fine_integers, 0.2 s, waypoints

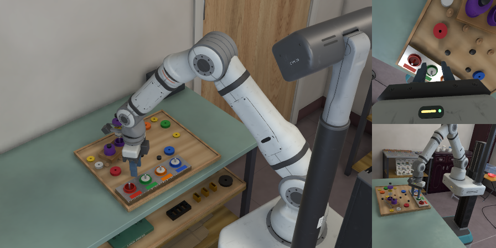R 542 231 68, 0 1 -100, 71 -70 0, 37. Base. Camera -476 750 1161, 64 -45 -63, -57 -82 0
54202,23090,6793,-28956,-12063,-31,3738,0,0,0

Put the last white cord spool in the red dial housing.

58254,25352,6875,-28001,-14216,-63,3738,-4,0,0
